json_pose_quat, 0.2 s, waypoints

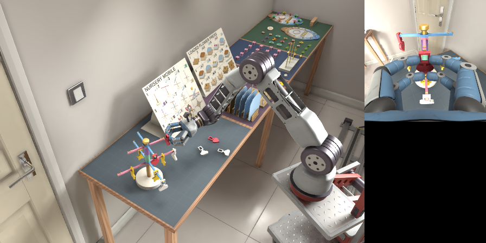R 718 -467 993, 97 7 -25, 7 -100 0, 15, tips 18 -16 131, 18 15 131, -18 9 128, -18 -9 129. Base. Camera 1164 559 2047, -34 -68 -64, -89 45 0
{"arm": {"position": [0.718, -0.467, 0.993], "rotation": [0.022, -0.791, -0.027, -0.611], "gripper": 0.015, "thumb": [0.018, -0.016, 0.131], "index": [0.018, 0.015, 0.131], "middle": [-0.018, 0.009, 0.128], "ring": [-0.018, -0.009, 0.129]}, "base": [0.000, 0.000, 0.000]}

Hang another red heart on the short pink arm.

{"arm": {"position": [0.743, -0.466, 0.993], "rotation": [0.029, -0.789, -0.031, -0.613], "gripper": 0.001, "thumb": [0.018, -0.013, 0.130], "index": [0.018, 0.009, 0.129], "middle": [-0.018, 0.010, 0.128], "ring": [-0.018, -0.010, 0.129]}}
